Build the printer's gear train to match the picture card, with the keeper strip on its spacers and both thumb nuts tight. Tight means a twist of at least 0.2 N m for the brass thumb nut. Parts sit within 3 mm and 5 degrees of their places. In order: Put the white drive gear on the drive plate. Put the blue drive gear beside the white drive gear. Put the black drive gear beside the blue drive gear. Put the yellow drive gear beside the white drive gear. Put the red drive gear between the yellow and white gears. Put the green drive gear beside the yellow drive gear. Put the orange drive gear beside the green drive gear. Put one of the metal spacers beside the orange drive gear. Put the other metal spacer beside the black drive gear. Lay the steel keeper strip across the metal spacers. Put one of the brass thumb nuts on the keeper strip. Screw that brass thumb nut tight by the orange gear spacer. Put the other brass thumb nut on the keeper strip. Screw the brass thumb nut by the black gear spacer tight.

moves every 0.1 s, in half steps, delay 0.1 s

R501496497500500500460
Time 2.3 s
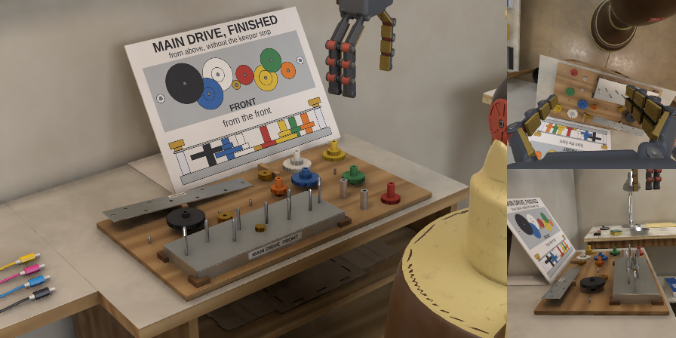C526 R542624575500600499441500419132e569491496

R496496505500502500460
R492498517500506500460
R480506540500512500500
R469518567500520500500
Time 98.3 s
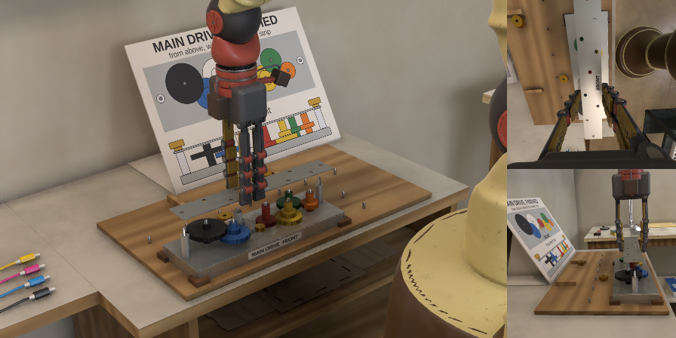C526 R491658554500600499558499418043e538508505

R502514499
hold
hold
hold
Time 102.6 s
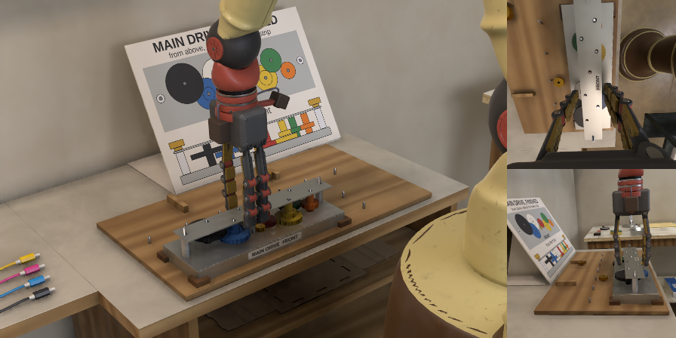C526 R491667554502600500559499419057e534513510

R505462511
R509462525
R512474556
R516488587
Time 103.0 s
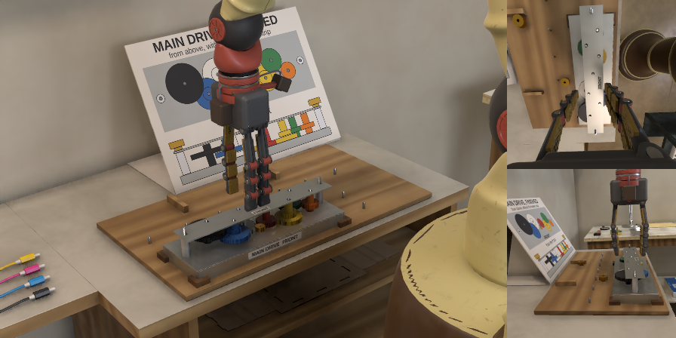C526 R492660558501600500559500419056e537510508

R519496610
R522498623
R526496628
R527496627
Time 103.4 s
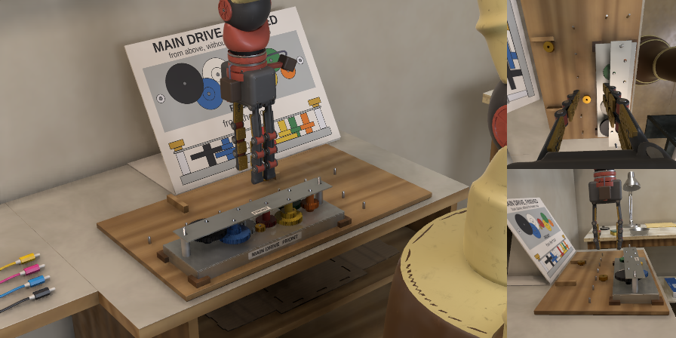C526 R495660581501600499559499420050e538515519

R524496622
R522498611
R517508591
R512522568
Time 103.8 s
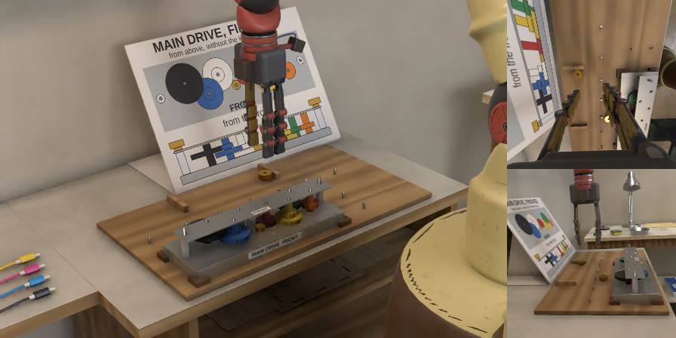C526 R500660606501600499559499419050e540523533

R508534540
R503538517
R502530503
R501516497
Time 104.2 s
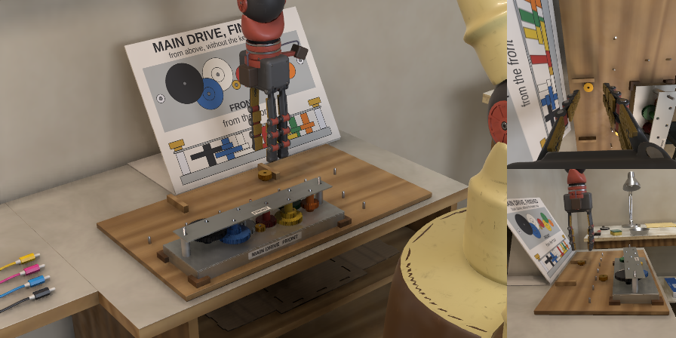C526 R502668614501600499559499419050e539531541

R501506497
hold
hold
hold
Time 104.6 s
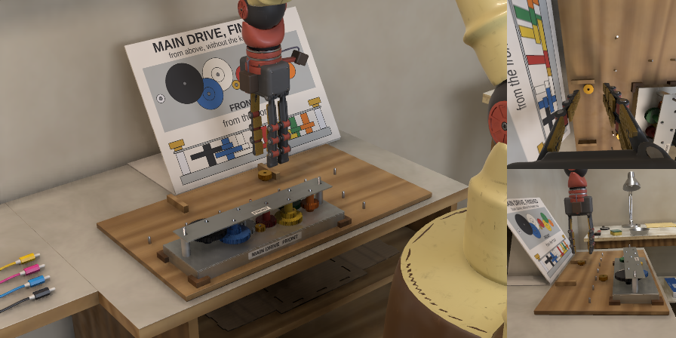C526 R502670615501600500559499419050e539533542

hold
hold
R500494496
hold
R500496496
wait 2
R501504497
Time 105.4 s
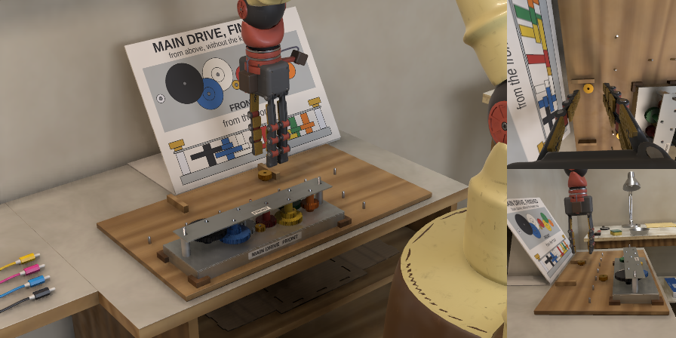C526 R502670614501600500559499419050e539533541

R500512496
R500522496
R499524498
R499524498
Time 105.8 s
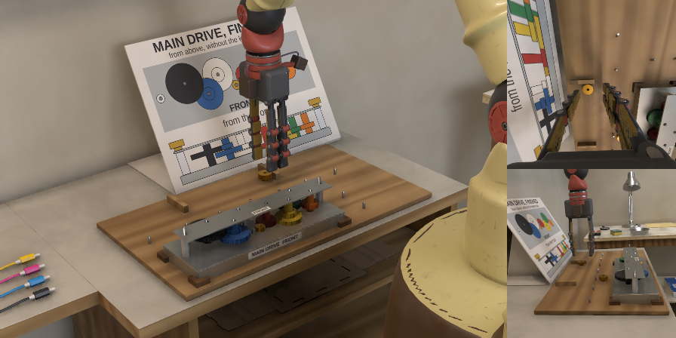C526 R501673614501600500559499419050e538534542

R499522498
R501518497
R501514497500500500460
R501508497500500500460
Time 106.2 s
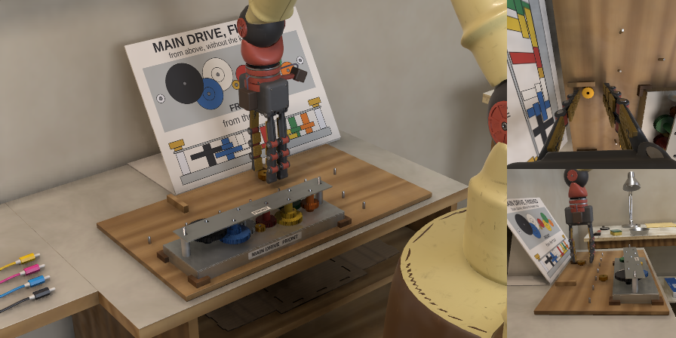C526 R501678614501600500559499419050e537538544

R501504497500500500460
R501500497
hold
R501496497501500502460
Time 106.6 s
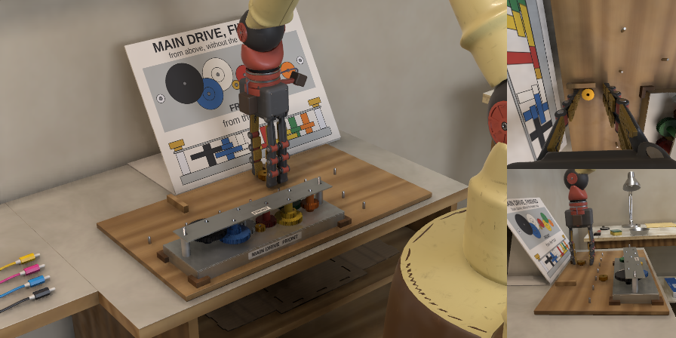C526 R501680614501600499559499419047e537539545

R501496497501500502460
hold
hold
hold
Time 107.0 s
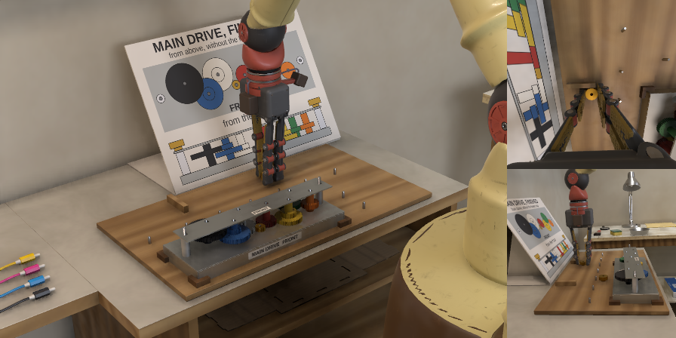C526 R501680614500600500559500419024e537539545

hold
hold
R501484497
R502470496
